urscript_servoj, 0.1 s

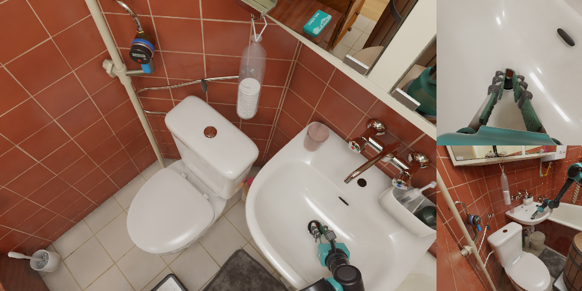R joints 17 47 151 43 74 -74, 917 -81 719, 46 55 -70, 77 -64 0, 16. Camera 524 -7 1838, 28 32 -90, 74 -67 -1
servoj([0.2962, 0.8227, 2.6374, 0.7532, 1.2877, -1.2861])
rq_move(220)

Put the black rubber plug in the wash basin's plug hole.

servoj([0.2986, 0.8350, 2.6484, 0.7488, 1.2914, -1.2864])
rq_move(255)
